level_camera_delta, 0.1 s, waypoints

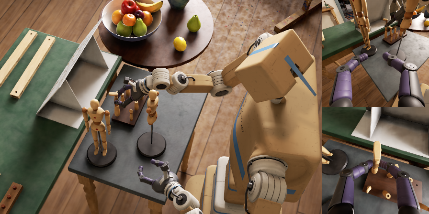R -129 1583 1130, -73 68 6, 7 -2 100, 9, tips 0 -12 145, 0 14 146. L -1 1500 785, -53 38 76, 83 4 55, 33, tips 0 25 146, 0 -25 146. Base. Camera 2464, 2 82 57, 100 -3 0

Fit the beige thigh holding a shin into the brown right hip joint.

R516473500498498529491t500513494i500480491 L508518527498509526501t500500500i500500500 B500500500
